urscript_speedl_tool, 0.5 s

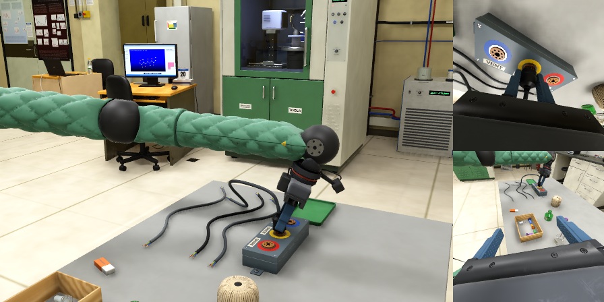R -473 255 517, 69 35 64, 72 -24 -65, 110. L 127 431 923, -36 93 8, -19 1 -98, 31. Camera 1303, 0 27 96, 100 1 0

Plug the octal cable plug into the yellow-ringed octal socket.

speedl(in_tool([0.000, 0.000, 0.000, 0.00, 0.00, 0.00]), a=5) # right
rq_move(0) # right
speedl(in_tool([0.001, 0.000, 0.002, 0.00, 0.00, 0.00]), a=5) # left
rq_move(207) # left
